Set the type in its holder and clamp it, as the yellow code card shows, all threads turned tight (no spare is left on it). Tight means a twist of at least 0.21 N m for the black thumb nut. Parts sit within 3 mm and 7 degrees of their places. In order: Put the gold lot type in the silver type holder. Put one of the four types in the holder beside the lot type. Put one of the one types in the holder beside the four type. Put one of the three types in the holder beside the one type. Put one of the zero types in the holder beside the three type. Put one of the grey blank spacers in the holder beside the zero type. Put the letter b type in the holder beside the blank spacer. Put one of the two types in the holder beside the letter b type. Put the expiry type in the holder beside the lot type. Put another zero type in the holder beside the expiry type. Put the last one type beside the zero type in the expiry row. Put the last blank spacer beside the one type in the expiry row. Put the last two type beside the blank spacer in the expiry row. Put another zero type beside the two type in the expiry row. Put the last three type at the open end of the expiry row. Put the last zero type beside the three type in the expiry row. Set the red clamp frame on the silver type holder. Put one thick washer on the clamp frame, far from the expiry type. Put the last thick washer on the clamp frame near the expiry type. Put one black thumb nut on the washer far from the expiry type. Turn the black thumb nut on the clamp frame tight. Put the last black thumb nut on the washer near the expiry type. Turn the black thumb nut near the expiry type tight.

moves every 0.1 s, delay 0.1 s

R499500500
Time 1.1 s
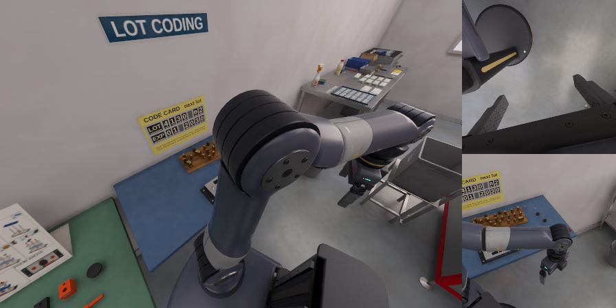C544 R588602317501600500547500588110e512529285 E438544

B500497499
B498491496
B496482491
B494472487
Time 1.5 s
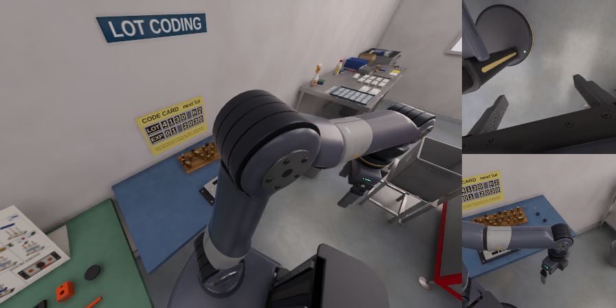C544 R589602317501600500547500588110e511529285 E438544

B492463483
B491455480
B489449476
B488444473
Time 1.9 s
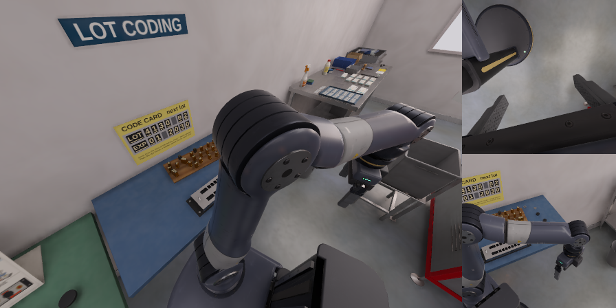C544 R588602317501600500547500588110e510529283 E438544

B486439471
B485435470
B485434469
B485434469
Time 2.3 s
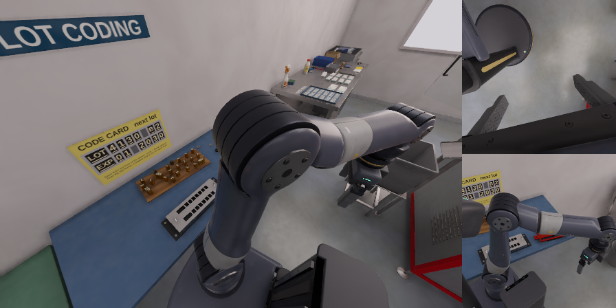C544 R588602317501600500547500588110e509529282 E438544

R499499500 B485433468
B486435470
B487438471
B487442473
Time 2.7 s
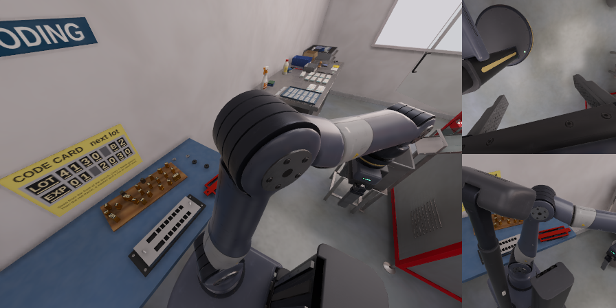C544 R588602317501600500547500588110e509529282 E438544

B488448475
B490455479
B492462483
B494470486
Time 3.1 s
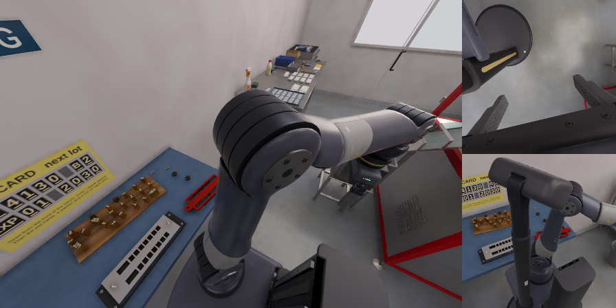C544 R588602317501600500547500588110e510529283 E438544

B496480490
B498489494
hold
hold
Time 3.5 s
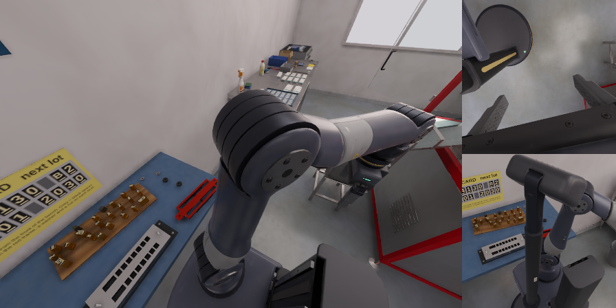C544 R588602317501600500547500588110e511529285 E438544

hold
hold
E501500
E515502
E542505
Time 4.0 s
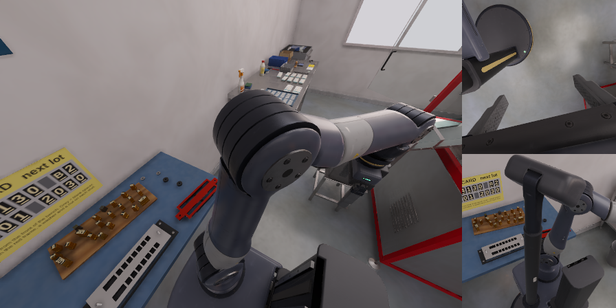C544 R589602317501600500547500588110e512529285 E439544

E576508
E607512
E629514
E637515
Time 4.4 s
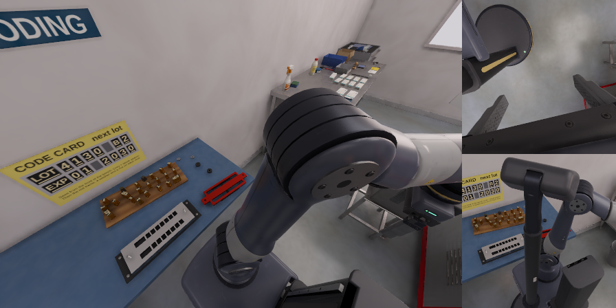C545 R608601292501600500569500573110e526528282 E453546

E630514
E608512
E574508
hold
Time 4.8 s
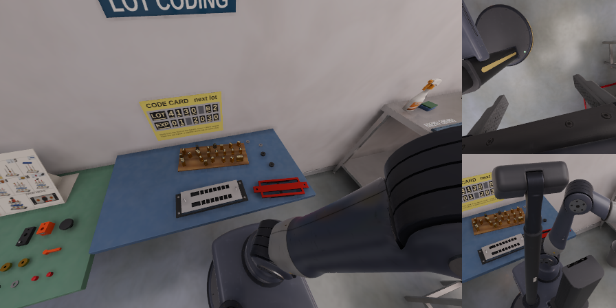C549 R625600228500600499597500525110e550527263 E486550

hold
hold
hold
hold
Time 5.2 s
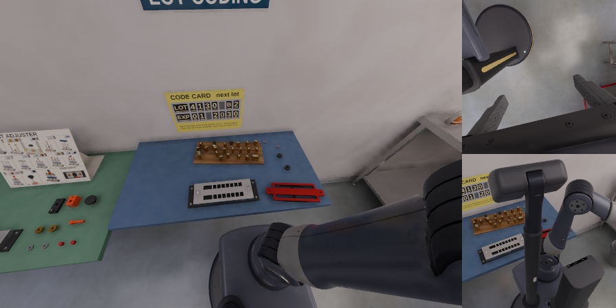C550 R623600211500600499599500511110e554527256 E494550

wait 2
R501501511
R504503524500500500460
R506505541500499500460
R508507554500499500460
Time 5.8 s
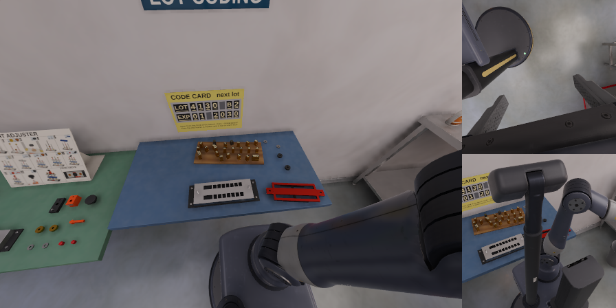C550 R625601218500600499599500511106e553527258 E494550

R507507562500499500460
R505508564500499500468
R501508563
R499508562501499500500
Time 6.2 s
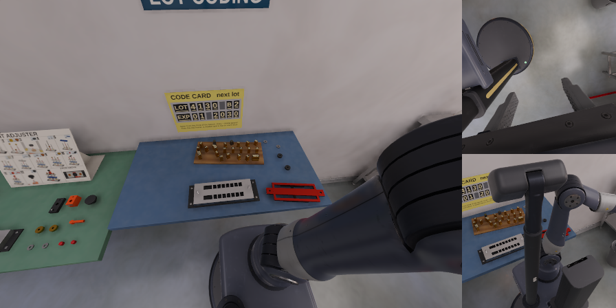C550 R627604244500600499599500513070e548526263 E494550

R497508562
R494509562501499500500
R490509563501498500500
R487509562
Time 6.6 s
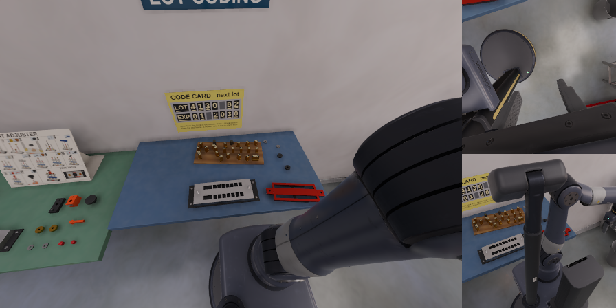C550 R625608270500600499599500515061e545525266 E494550

R484509561500499500500
R480509560500499501500
R477508558
R474509557501499500500
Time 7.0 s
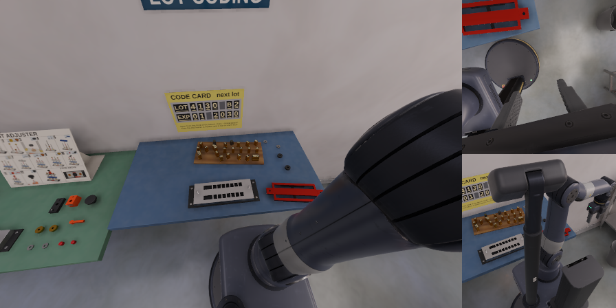C550 R618612296500600498599500517061e544525268 E494550

R470510555501499500500
R467510553501499500500
R463510552501499501500
R461510548501499501500
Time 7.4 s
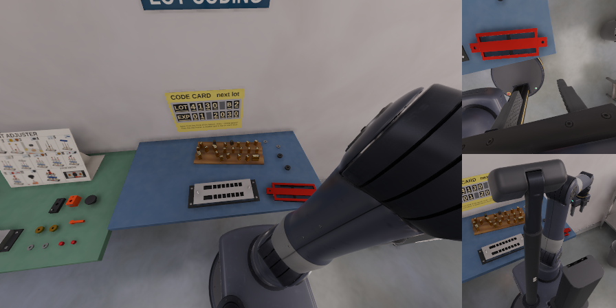C550 R604616320501600499598500518061e544525270 E494550

R459510546
R455510544500499500500
R453510542500498500500
R452511540
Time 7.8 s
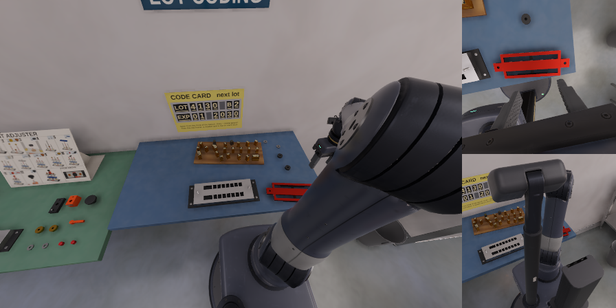C550 R585621339501600499598499520061e545526275 E494550

R450511537501499501500
R448511535501499501500
R447511533
R446511532501499501500
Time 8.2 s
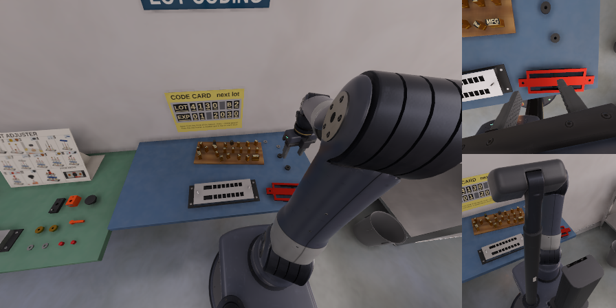C550 R563625355501600499598500521061e543527283 E494550

R445511529
R443512527500499501500
R444512525500498500500
R443512524
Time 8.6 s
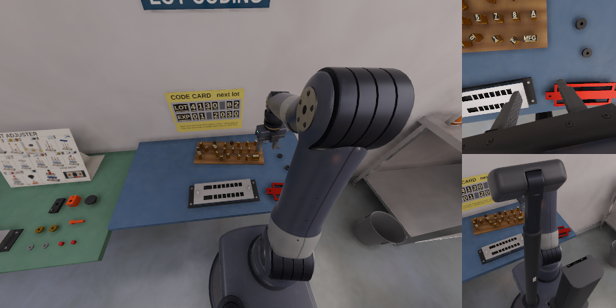C550 R539630367501600499597500523061e539529293 E494550

R442512523
R442512522501499501500
R442512520
R441512518500499501500
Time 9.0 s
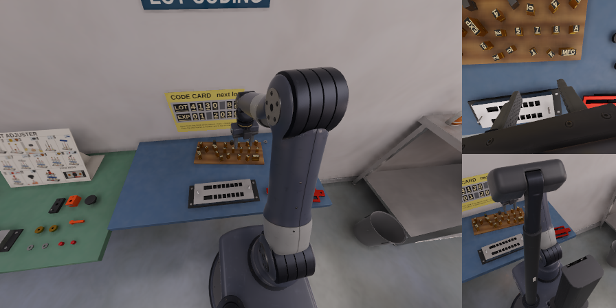C550 R514636376501600500597499525061e531534304 E494550

R441512517500499501500
R441512516500499501500
R439513515500498501500
R440513514
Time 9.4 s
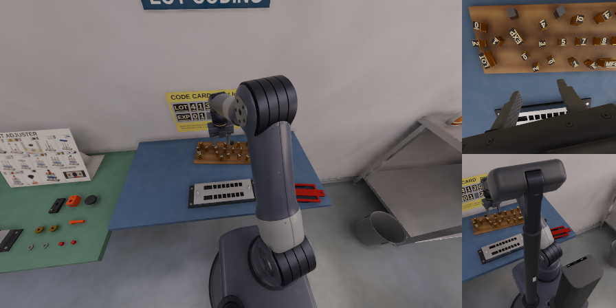C550 R488641383500600499596500526061e519542314 E494550

R441512513501499500500
R444511511
R456509507500499501500
R472506505
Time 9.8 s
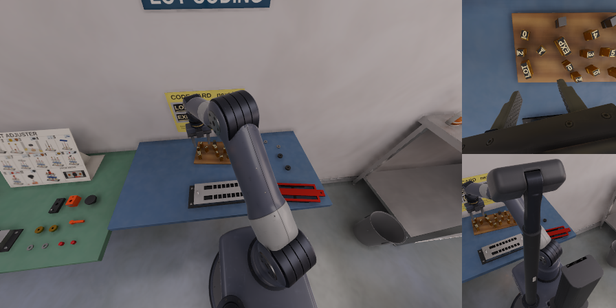C550 R465646388501600500596499528061e504553322 E494550

R487502502
hold
R501499499
hold
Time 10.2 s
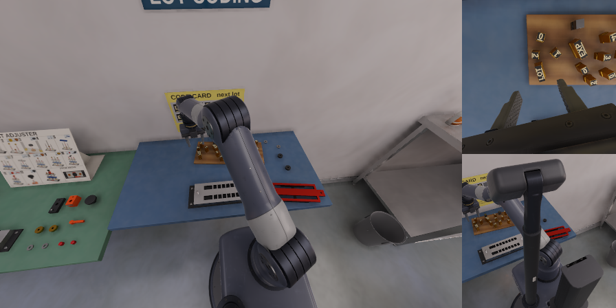C550 R457648389500600500596500528061e500558324 E494550

hold
hold
R502498499
R503497499
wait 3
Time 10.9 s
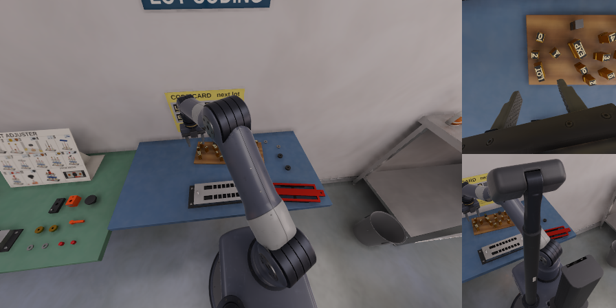C550 R457647389500600500596500528061e500557324 E494550

R501507499500500500470
R502515500
R502523501501501500500
R503527501
R502526501500501500500
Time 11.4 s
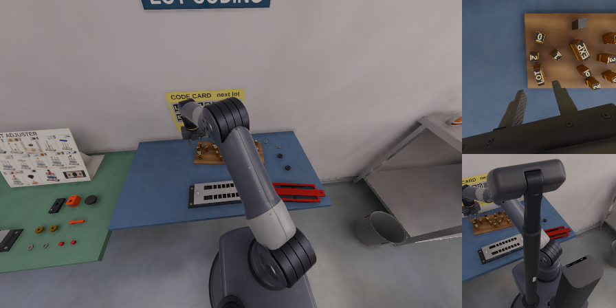C550 R457653390500600500596500528040e499560325 E494550

R502523501
R502521500
R502519499
R501516499
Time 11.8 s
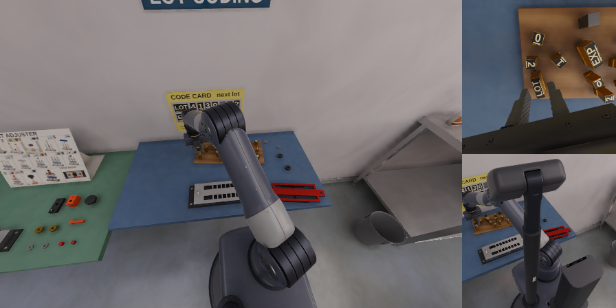C550 R458664390500600500596500527031e498564329 E494550

R501512499
R501506499
R501502499
hold
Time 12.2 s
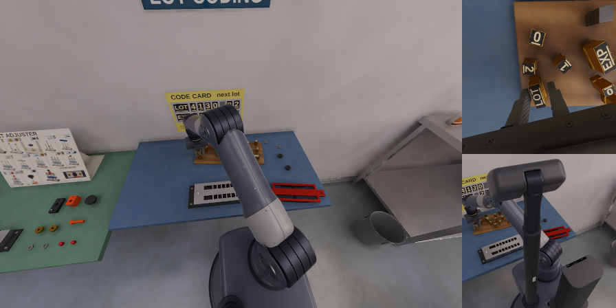C550 R458670390500600500596500527031e497567330 E494550

hold
R501498499500500500470
hold
hold
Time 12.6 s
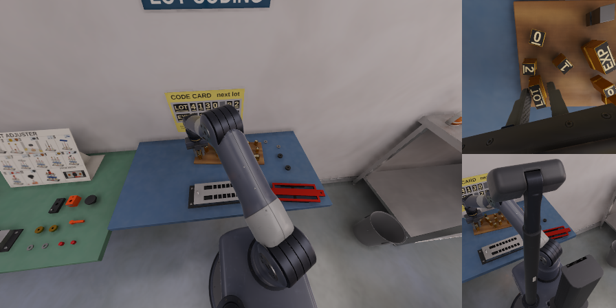C550 R458670390500600500596500527029e497567330 E494550

hold
hold
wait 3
R501490499
R501479500
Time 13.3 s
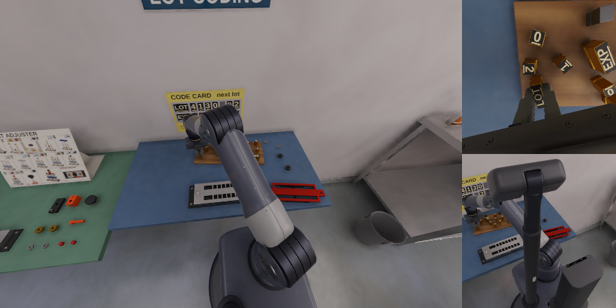C550 R458670390500600500596500527016e497567330 E494550

R501470500
R502468497500502500500
R504475488500510500500
R508485478500521500500
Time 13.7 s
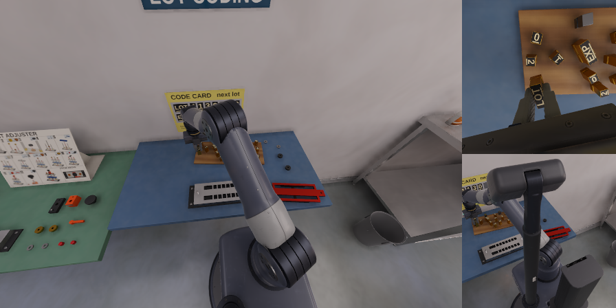C550 R458658390500600500597500524016e499562327 E494550

R512491465500533500500
R515492455500542500500
R516493451500546500500
R517495451500547500500
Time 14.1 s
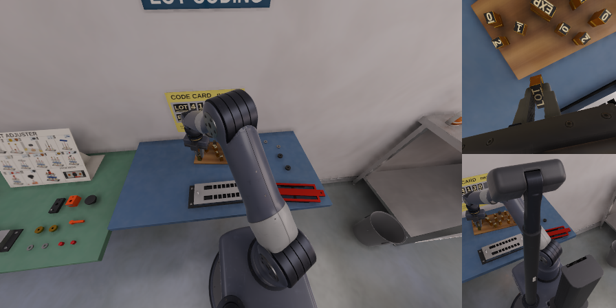C550 R463655374500600500596500472016e503551318 E494550

R517497451500547500500
R517499451499547500500
R517502451499547500500
R516504454499545500500
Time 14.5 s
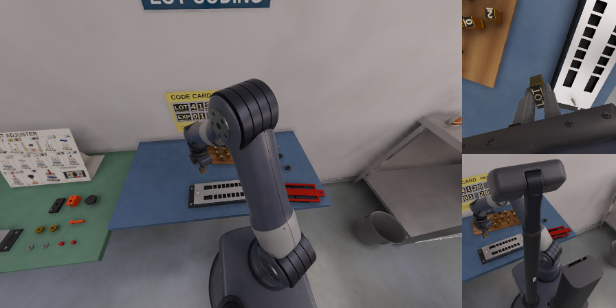C550 R470655353499600500555501416016e508540305 E494550

R513503465500534500500
R509502477500523500500
R505501488499512500500
hold
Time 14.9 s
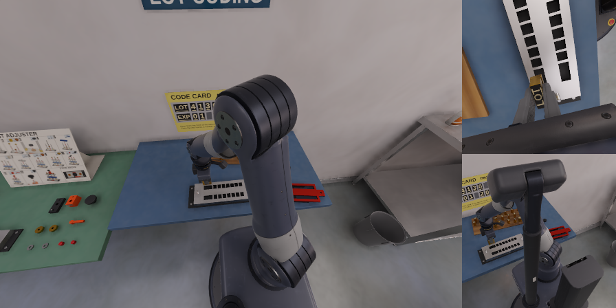C550 R475657339499600501513501401016e512535297 E494550

hold
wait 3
R500499500
hold
hold
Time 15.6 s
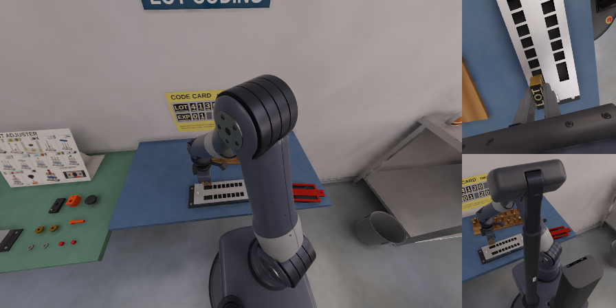C550 R475657339499600500512500401016e512535297 E494550

hold
R500510500501500500500
R500521500
R500520500
R501513499
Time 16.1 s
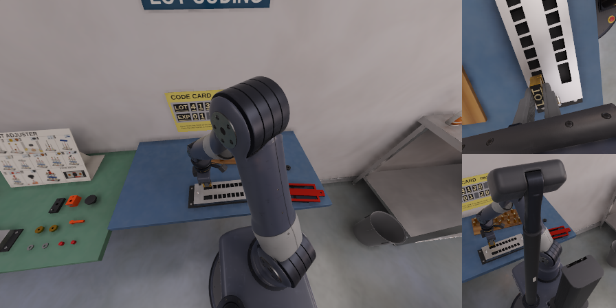C550 R475662339499600501512501401016e509537300 E494550

R502509499
R501507499
R501507500
R501508500
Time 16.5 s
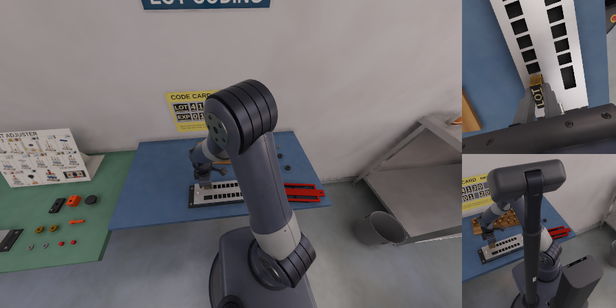C550 R475667339499600501512501401016e507539302 E494550

R501505500
hold
hold
R501501499500501500510
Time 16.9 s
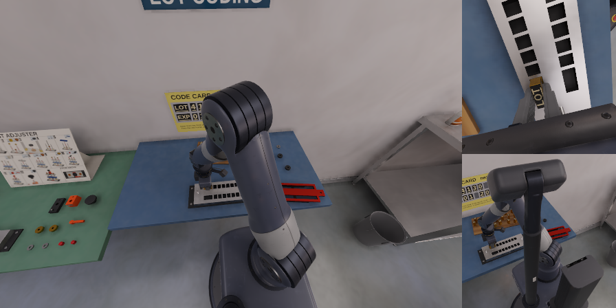C550 R475669339499600501512501401016e505540304 E494550

R501501499500501500508
R501501500500500500500
R501499500
hold
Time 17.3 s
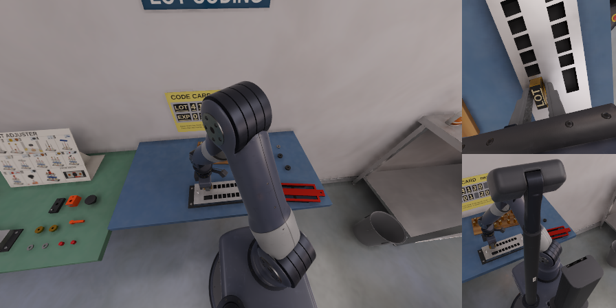C550 R475669339499600501511501401024e505540304 E494550

hold
hold
R501491500
R501482500
R502479504
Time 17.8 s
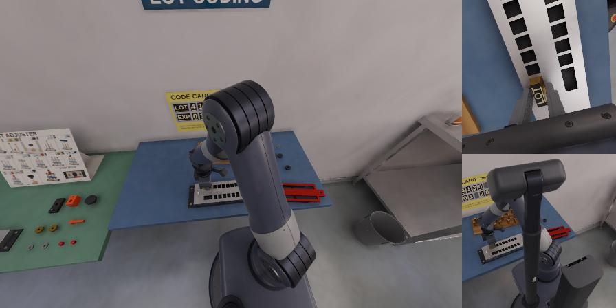C550 R475667339499600501511501401024e506540303 E494550

R504481510500498500506
R508486527500496500500
R513491543500494500500
R516494554500492500500
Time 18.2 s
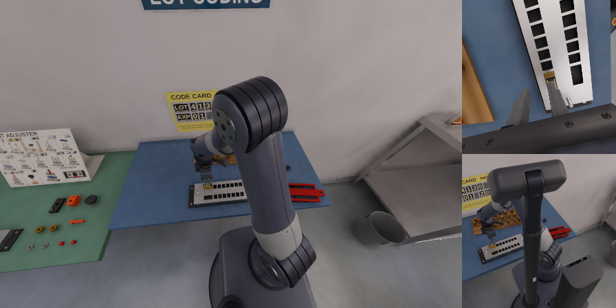C550 R477660348499600501515501401030e510537302 E494550

R518495558500491500500
R518497559500492500500
R518498560500492500500
R518500560501491500500
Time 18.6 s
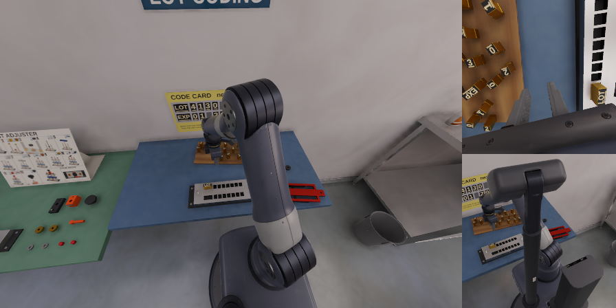C550 R484658373499600500527500404030e513543314 E494550

R518503559501491500500
R518505557501492499500
R517505555501492500500
R513504543500493500500
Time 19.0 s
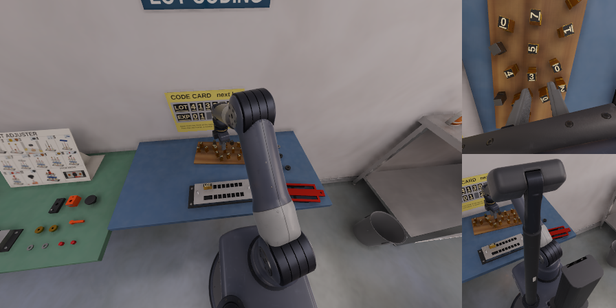C550 R491659399500600500540500408030e515555329 E494550

R509503528500496500500
R504501514501498500500
hold
hold
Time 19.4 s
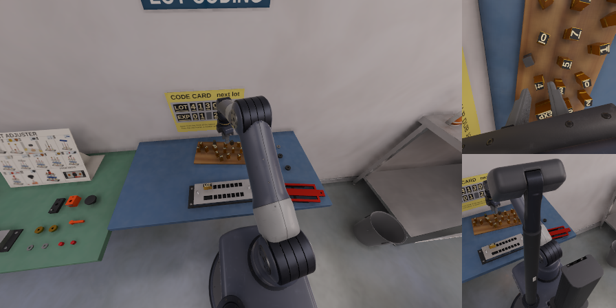C550 R494661410500600500545500411030e516564337 E494550

hold
hold
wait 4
R500512498500502500500
R500524498500503500500
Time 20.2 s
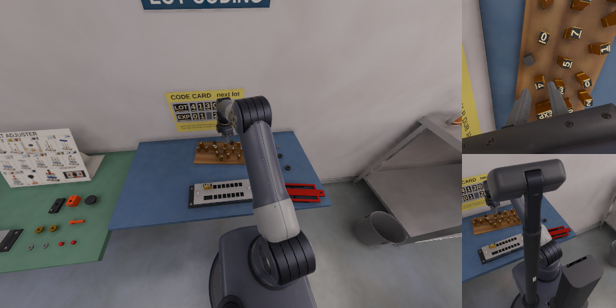C550 R494661410500600501545500410030e516564337 E494550

R500523499
R501513499
R501506499
R501502499
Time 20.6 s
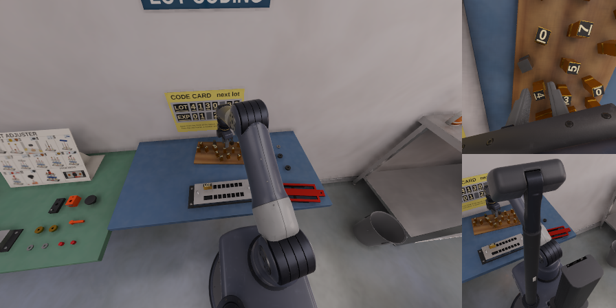C550 R494670409500600500542500409030e515568340 E494550

hold
R501499499500500500470
hold
hold
